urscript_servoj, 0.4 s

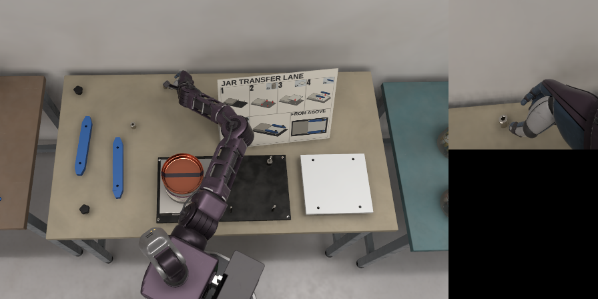R joints 30 91 -54 78 43 -33 124, 441 -654 63, 61 2 -79, 3 -100 0, 23, tips 13 15 105, 13 63 106, 5 36 63, -8 34 56, -18 32 50. Torso joints 654. Base. Camera -102 88 1608, 15 -35 -93, -89 -45 3
servoj([0.5173, 1.5881, -0.9375, 1.3549, 0.7509, -0.5798, 2.1645])
rq_move(183)
set_thumb([0.013, 0.015, 0.105])
set_index([0.013, 0.063, 0.106])
set_middle([0.005, 0.036, 0.063])
set_ring([-0.008, 0.034, 0.056])
set_little([-0.018, 0.032, 0.050])
set_torso([0.654])
set_base([0.000, 0.000, 0.0000])

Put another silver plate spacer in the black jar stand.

servoj([0.5581, 1.4043, -0.9042, 1.1806, 0.6944, -0.5854, 2.0818])
rq_move(182)
set_thumb([0.013, 0.014, 0.105])
set_index([0.013, 0.064, 0.106])
set_middle([0.006, 0.036, 0.062])
set_ring([-0.008, 0.034, 0.055])
